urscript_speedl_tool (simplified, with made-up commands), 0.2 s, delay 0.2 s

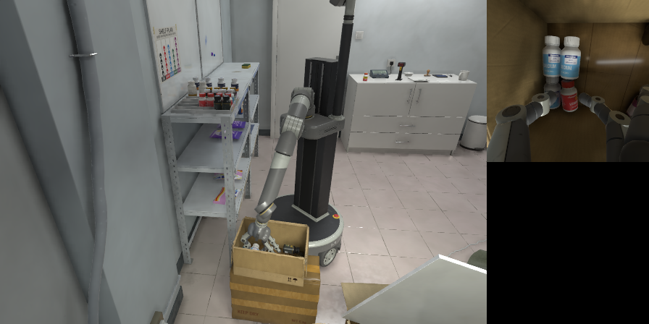R 28 1095 1149, -19 98 6, 95 20 -23, 41, tips 0 -33 176, 30 125 157, 0 31 178, -30 124 157. Base. Camera 1577, -1 46 89, 100 3 0

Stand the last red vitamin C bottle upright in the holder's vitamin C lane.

speedl(in_tool([0.001, -0.002, 0.002, 0.00, 0.00, 0.00]), a=5)
rq_move(186)
set_thumb([0.000, 0.000, 0.000])
set_index([0.000, 0.000, 0.000])
set_middle([0.000, 0.000, 0.000])
set_ring([0.000, 0.000, 0.000])
set_base([0.000, 0.000, 0.00])
